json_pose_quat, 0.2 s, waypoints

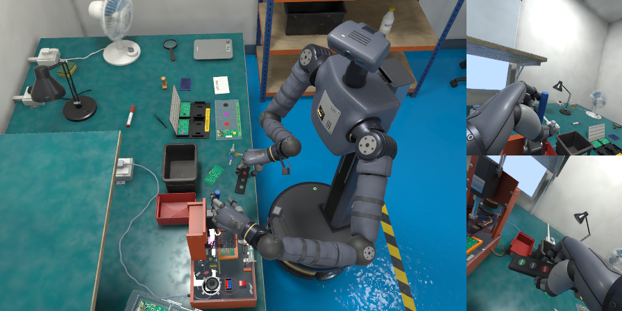R 443 17 219, 39 -5 -92, 87 -33 38, 20, tips 14 23 124, 14 69 125, 7 45 63, -10 43 56, -22 41 51. L 588 207 423, 3 -91 -42, -80 23 -55, 29, tips 15 -17 124, 15 -79 125, 7 -44 74, -10 -41 66, -21 -39 59. Base. Camera 758 838 1542, -19 -56 -81, -95 32 0
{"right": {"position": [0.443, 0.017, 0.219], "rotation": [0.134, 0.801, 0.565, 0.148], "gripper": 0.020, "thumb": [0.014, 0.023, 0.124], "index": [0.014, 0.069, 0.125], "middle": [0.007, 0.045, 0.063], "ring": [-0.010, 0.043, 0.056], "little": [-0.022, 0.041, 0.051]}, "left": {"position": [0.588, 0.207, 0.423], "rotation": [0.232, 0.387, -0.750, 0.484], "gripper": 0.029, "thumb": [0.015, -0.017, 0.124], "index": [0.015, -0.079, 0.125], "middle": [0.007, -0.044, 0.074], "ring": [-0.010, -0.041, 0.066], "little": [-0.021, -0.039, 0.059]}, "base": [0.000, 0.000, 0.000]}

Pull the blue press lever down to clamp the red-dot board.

{"right": {"rotation": [0.133, 0.801, 0.565, 0.149], "gripper": 0.004, "thumb": [0.016, 0.048, 0.116], "index": [0.018, 0.044, 0.117], "ring": [-0.011, 0.042, 0.056]}, "left": {"position": [0.556, 0.216, 0.406], "rotation": [0.192, 0.345, -0.755, 0.524], "gripper": 0.026, "index": [0.015, -0.074, 0.125], "ring": [-0.010, -0.041, 0.065]}}
